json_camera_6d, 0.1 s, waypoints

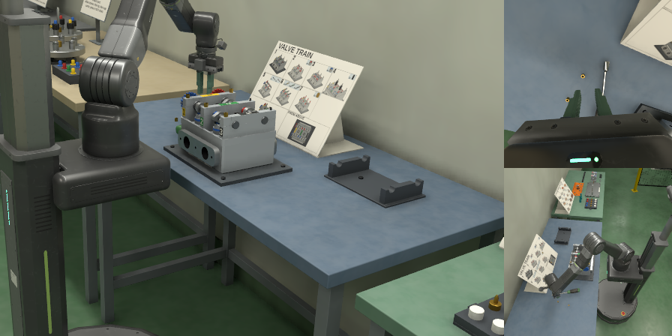R -158 -258 2272, -6 93 35, 87 22 -45, 26. Base. Camera 695, 5 -93 -36
{"arm": {"position": [-0.158, -0.258, 2.272], "rotation": [0.494, -0.281, 0.823, 0.867, 0.223, -0.445], "gripper": 0.026}, "base": [0.000, 0.000, 0.000]}

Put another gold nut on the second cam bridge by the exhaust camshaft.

{"arm": {"position": [-0.168, -0.223, 2.303], "rotation": [0.334, -0.322, 0.886, 0.941, 0.168, -0.294], "gripper": 0.026}, "base": [0.000, 0.000, 0.000]}
